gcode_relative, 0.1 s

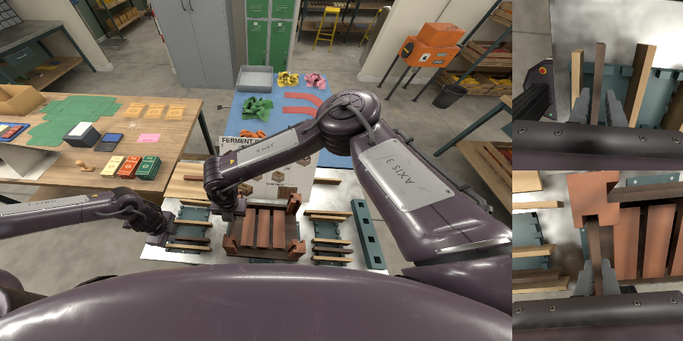R 348 89 142, 0 0 -100, -7 -100 1, 11. L 300 329 68, 0 0 -100, 100 -8 0, 22. Base. Head 0 55. Camera 128 3 765, 57 0 -82, 0 -100 0

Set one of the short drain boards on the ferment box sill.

T1 G91 G1 X-0.4 Y0.1 Z-15.7 A0.0 B0.0 C0.0 S0.0
T2 G91 G1 X-0.6 Y-0.4 Z-4.2
